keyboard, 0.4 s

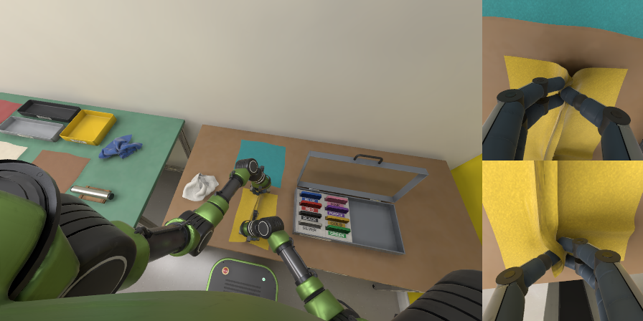R 41 953 186, 2 100 0, 98 -2 -21, 0, tips 0 -7 144, 12 2 146, -12 4 146. L 92 933 394, 0 100 0, 98 0 -21, 0, tips 0 6 142, 12 -6 144, -12 -5 144. Base. Camera 1825, 0 85 53, 100 0 0

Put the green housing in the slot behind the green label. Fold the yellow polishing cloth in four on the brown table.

R> d6 r26 s3 j1 L> d7 r22 s2
